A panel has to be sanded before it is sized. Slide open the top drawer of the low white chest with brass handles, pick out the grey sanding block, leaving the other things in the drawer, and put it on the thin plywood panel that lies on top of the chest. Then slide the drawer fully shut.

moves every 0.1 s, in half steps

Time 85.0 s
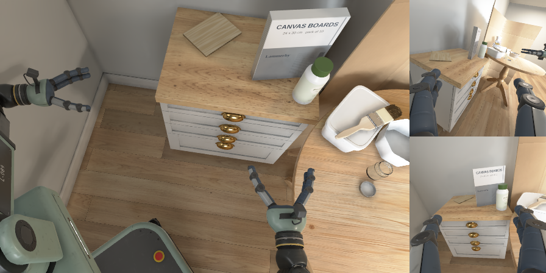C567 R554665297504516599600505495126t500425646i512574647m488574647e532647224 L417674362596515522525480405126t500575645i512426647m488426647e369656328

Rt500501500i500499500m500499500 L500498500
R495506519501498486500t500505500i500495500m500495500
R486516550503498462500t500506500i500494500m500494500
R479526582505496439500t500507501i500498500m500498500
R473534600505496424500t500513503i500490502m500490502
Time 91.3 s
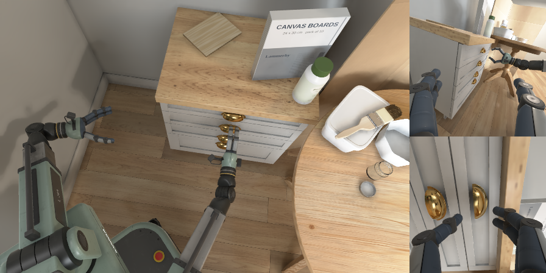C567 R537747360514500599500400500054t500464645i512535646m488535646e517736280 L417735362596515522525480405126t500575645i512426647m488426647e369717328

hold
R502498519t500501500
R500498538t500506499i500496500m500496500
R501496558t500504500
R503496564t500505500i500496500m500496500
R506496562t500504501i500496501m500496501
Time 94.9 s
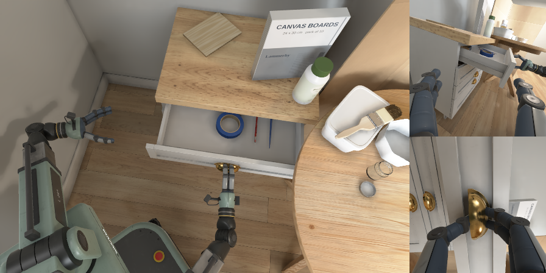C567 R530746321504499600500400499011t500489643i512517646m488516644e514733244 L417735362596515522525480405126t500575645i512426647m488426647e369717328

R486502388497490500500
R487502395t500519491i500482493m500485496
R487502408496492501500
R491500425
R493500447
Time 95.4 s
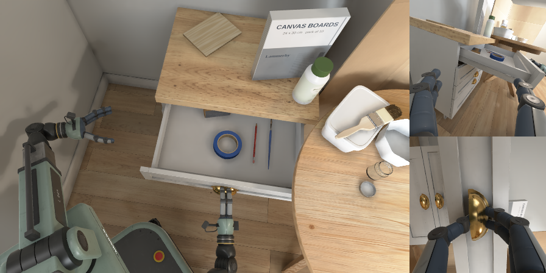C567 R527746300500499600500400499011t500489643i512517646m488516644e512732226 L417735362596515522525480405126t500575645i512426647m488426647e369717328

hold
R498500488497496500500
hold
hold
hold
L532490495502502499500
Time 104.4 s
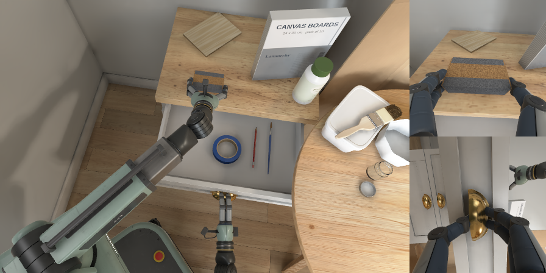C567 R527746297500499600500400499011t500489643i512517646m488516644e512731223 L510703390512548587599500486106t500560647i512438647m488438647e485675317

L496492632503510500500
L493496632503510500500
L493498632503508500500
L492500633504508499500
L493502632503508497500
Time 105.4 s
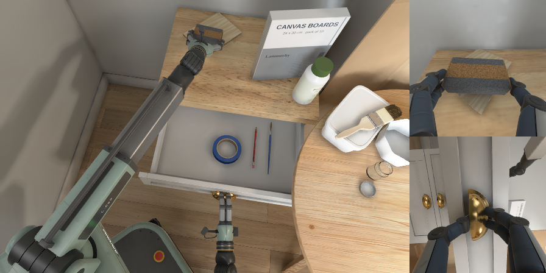C567 R527746297500498600500400498011t500489643i512517646m488516644e512731223 L509704444522546586597500475106t500560647i512438647m488438647e483677368

L501504574
L498502542
hold
L500498503
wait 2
L502498499501500502500
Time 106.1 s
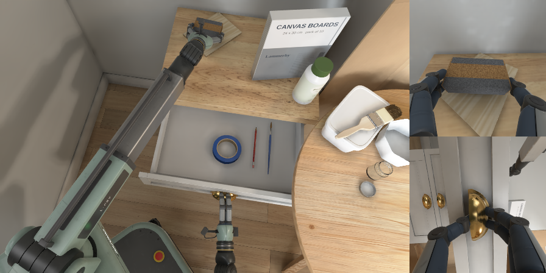C567 R527746297500498600500400498011t500489643i512517646m488516644e512731223 L508705451523546586597500474106t500560647i512438647m488438647e483678377

L502500499t500489501m500508501
L503512503t500490501i500510501m500507501
L502526506t500491501m500506501
L502534506t500492501i500509501
L501534504m500505501
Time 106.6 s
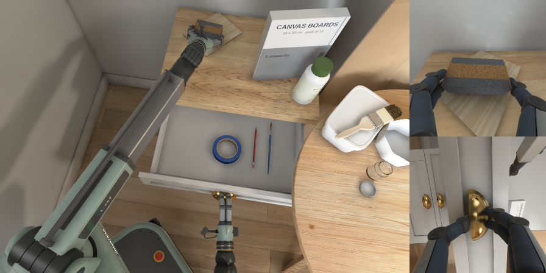C567 R527746297500498600500400498011t500489643i512517646m488516644e512731223 L509709452523545586597500474106t500561647i512438647m488438647e483681378

L501526502i500508501
L501518502t500494501i500506501m500503500
L501508502t500498500i500502500m500501500
L501504502t500501500i500499500m500499500
Lt500503500i500497500m500497500
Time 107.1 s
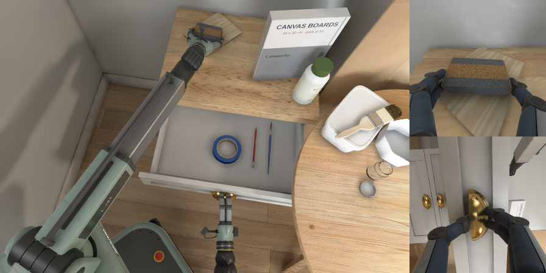C567 R527746297500498600500400498011t500489643i512517646m488516644e512731223 L509713453523545586597500474109t500562646i512436647m488436647e483684378

Lt500504500i500496500m500496500
L500498500
Lt500502500i500499500
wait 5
L499494496t500506500i500496500m500496500
L497486490i500495500
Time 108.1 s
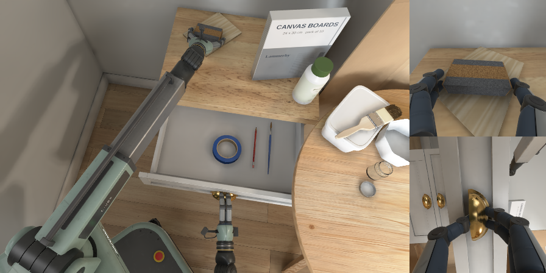C567 R527746297500498600500400498011t500489643i512517646m488516644e512731223 L509712453523545586597500474122t500570646i512431647m488430647e483684378

L495474478497500500500t500507499i500494500m500495500
R500500503 L492462465493498501500
R500500510 L489450445488496502500m500498500
R502500524 L482444427484492505500t500501500
R507500546496498501500 L479442411479490506500
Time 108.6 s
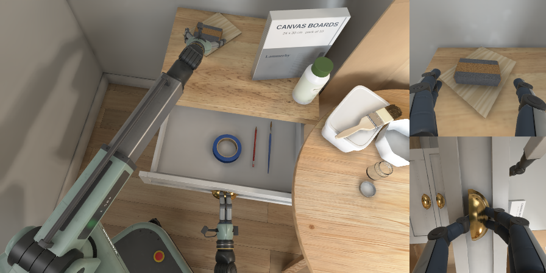C567 R527746298500498600500400498011t500489643i512517646m488516644e512732223 L506704442520551583597500477126t500575645i512426647m488426646e482675371

R509500568 L477444402475488505500
R512500591496500501500 L476448401475488505500
R514502610497502500500 L475452402475488505500
R516500621497504500500 L478458410475490505500
R517500628497506500500 L481466423477490503500
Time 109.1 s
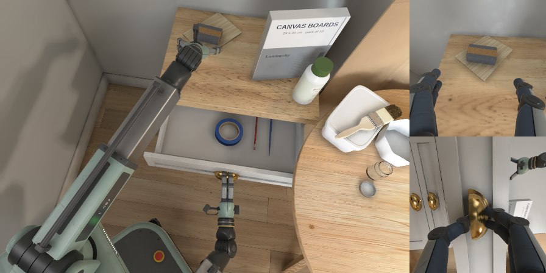C567 R529746318504498600500400498011t500489643i512517646m488516644e514733239 L501694422511566575599500485126t500575645i512426647m488426646e481660357

R517500628496506501500 L485474440
R518500630496506501500 L490482456488496502500
R517500628496506501500 L494488474
R517500628496506501500t500521487m500492500 L498494488496498501500
R517500625496506501500
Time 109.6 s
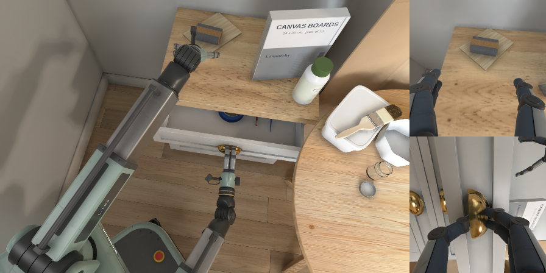C567 R533746345510498600500400498010t500489643i512516645m488516645e515735263 L499691415509571570599500488126t500575645i512426647m488426646e480653351

R517500623496506501500
R516500615496506501500
R515500604
R513500592496504501500
R510500579
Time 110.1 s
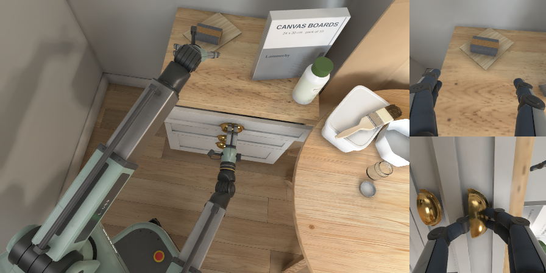C567 R536746367514499599500400499010t500490643i512516645m488516645e517736285 L499691415509571570599500488126t500575645i512426647m488426646e480653351

R510500566
R509500555
R507500541
R506500529
R503500516
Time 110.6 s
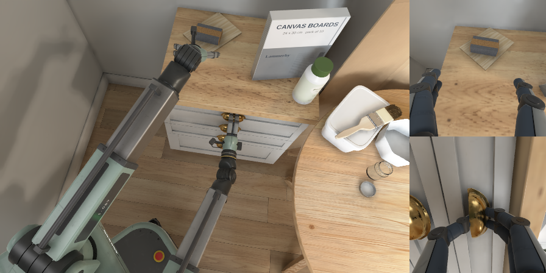C567 R538746378514499599500400499010t500489643i512517645m488517645e519737296 L499691415509571570599500488126t500575645i512426647m488426646e480653351

hold
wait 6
Rt500511494i500488495m500495500
R501500494t500501500i500499500m500499500
Rt500498500i500502500m500502500 L502498499
Rt500498500i500502500m500502500
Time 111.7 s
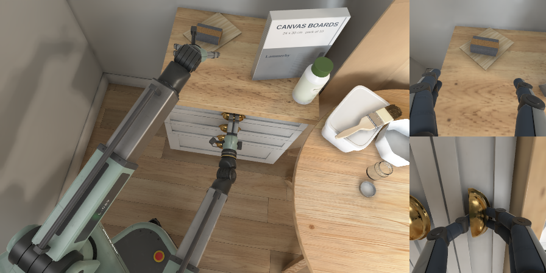C567 R538746378514500599500400500015t500487643i512520646m488519646e519737297 L499691415509571570599500488126t500575645i512426647m488426646e480653351

hold
R500498497
Rt500490501i500506500m500506500
Rt500489501i500508500m500508500
Rt500490502i500508501m500508501
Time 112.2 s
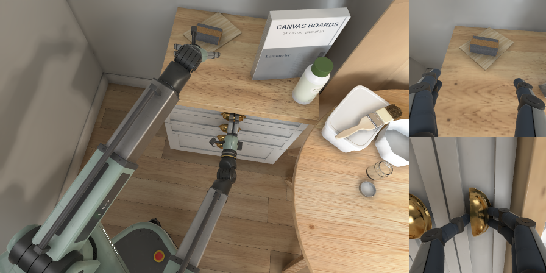C567 R538746378514501599500400501032t500478644i512526646m488526646e519736296 L499691415509571570599500488126t500575645i512426647m488426646e480653351

Ri500501501m500502501
R499498498t500493501i500503501m500503501
R499498496m500502500
R498498488t500491500i500506500m500506500
R497498477t500494500
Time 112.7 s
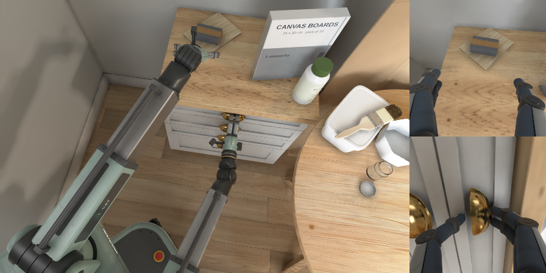C567 R538746377514500599500400500047t500468645i512532647m488531647e519736296 L499691415509571570599500488126t500575645i512426647m488426646e480653351

R494496458t500491500i500509500m500509500
R491494438
R490490421t500490500i500510500m500510500
R488482406t500493500
R488472406t500490500i500510500m500510500
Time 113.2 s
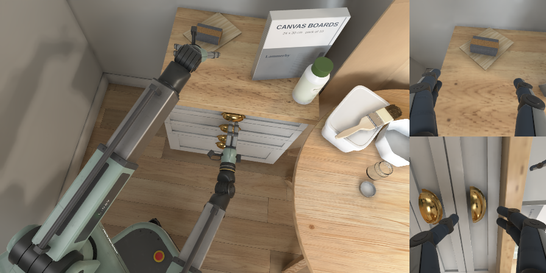C567 R536745362514501599500400501070t500456645i512543647m488543647e517734283 L499691415509571570599500488126t500575645i512426647m488426646e480653351

R489466411i500507500m500507500
R490466428t500490500i500509500m500509500
R493472447
R496480467t500496500
R499488483
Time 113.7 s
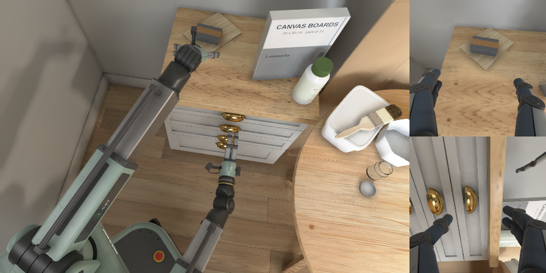C567 R534739349514501599500400501091t500445646i512553647m488553647e514728269 L499691415509571570599500488126t500575645i512426647m488426646e480653351

hold
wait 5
R497498500
hold
hold
hold
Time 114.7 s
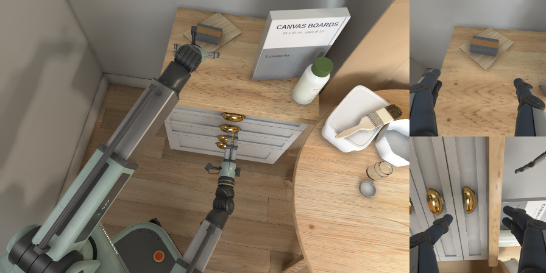C567 R534739349514500599500400500091t500445646i512553647m488553647e514728269 L499691415509571570599500488126t500575645i512426647m488426646e480653351

hold
hold
hold
hold
hold
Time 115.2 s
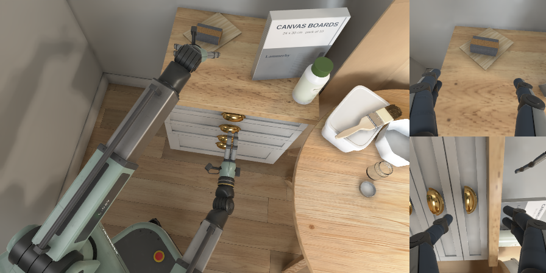C567 R534739349514500599500400500091t500445646i512553647m488553647e514728269 L499691415509571570599500488126t500575645i512426647m488426646e480653351

hold
hold
hold
hold
hold
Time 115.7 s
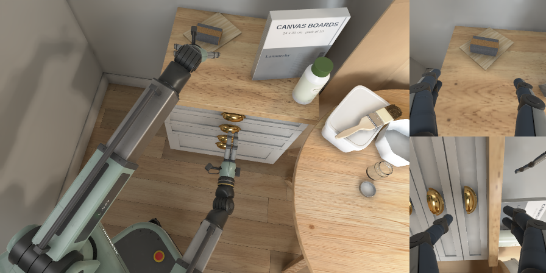C567 R534739349514500599500400500091t500445646i512553647m488553647e514728269 L499691415509571570599500488126t500575645i512426647m488426646e480653351

done
